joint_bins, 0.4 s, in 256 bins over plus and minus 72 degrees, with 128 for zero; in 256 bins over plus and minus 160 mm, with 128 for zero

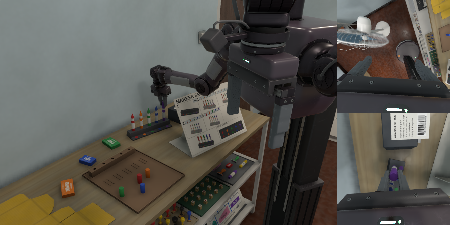R joints 3 32 62 57 8 -85 73, 181 -761 941, -19 -11 -98, -54 84 0, 19. L joints -2 144 19 105 -84 55 119, 397 345 1416, 0 0 -100, 0 -100 0, 110. Torso joints 922. Base. Camera 670 700 1647, -30 -84 -44, -94 34 -1

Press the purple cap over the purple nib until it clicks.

128 128 128 127 128 129 128 77 128 128 128 128 128 128 128 255 128 128 128 128
